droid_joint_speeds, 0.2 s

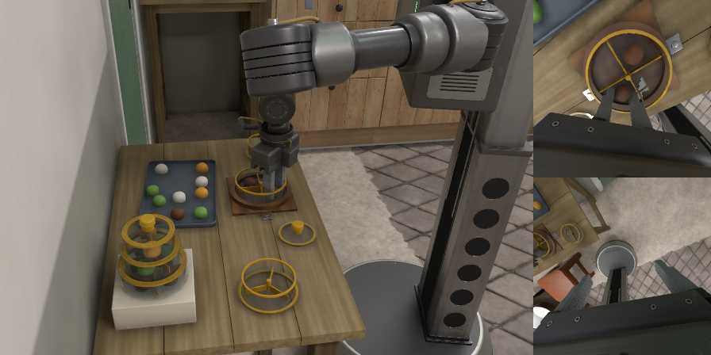R joints 133 28 -92 134 -75 40 -159, 352 -160 333, 0 0 -100, 0 -100 0, 110. L joints 95 37 -116 127 -69 -10 -33, 400 249 31, 0 0 -100, -51 -86 0, 27. Torso joints 723. Base. Camera 349 1200 687, 6 -83 -55, -100 -9 2

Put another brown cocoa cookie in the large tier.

[0.00, -0.01, 0.00, -0.01, 0.00, 0.00, 0.00, 0.00, -0.02, 0.01, -0.01, -0.03, 0.01, -0.01, -0.04, 0.72, 0.000, 0.000, 0.000, 0.00]
